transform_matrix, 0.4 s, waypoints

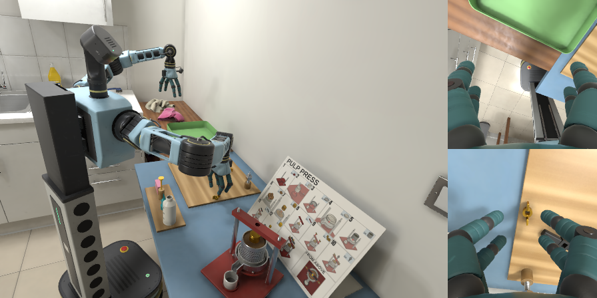R 342 -387 878, -1 -1 -100, 24 97 -1, 44, tips 19 -30 131, 19 30 131, -19 30 131, -19 -30 131. L 537 199 1131, 0 0 -100, 0 -100 0, 112, tips 19 66 131, 19 -66 131, -19 -66 131, -19 66 131. Base. Camera -354 -947 1508, 70 56 -45, 66 -75 10
right matrix: -0.971 0.240 -0.009 0.342 0.240 0.971 -0.007 -0.387 0.007 -0.009 -1.000 0.878; gripper: 0.044; thumb: 0.019 -0.030 0.131; index: 0.019 0.030 0.131; middle: -0.019 0.030 0.131; ring: -0.019 -0.030 0.131
left matrix: 1.000 0.000 -0.002 0.537 0.000 -1.000 0.002 0.199 -0.002 -0.002 -1.000 1.131; gripper: 0.112; thumb: 0.019 0.066 0.131; index: 0.019 -0.066 0.131; middle: -0.019 -0.066 0.131; ring: -0.019 0.066 0.131
base: 0.000 0.000 0.000

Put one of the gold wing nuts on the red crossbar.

right matrix: -0.962 0.273 -0.008 0.344 0.273 0.962 -0.003 -0.379 0.007 -0.005 -1.000 0.865; thumb: 0.019 -0.031 0.131; index: 0.019 0.031 0.131; middle: -0.019 0.031 0.131; ring: -0.019 -0.031 0.131
left matrix: 1.000 0.000 -0.003 0.536 0.000 -1.000 0.001 0.199 -0.003 -0.001 -1.000 1.132
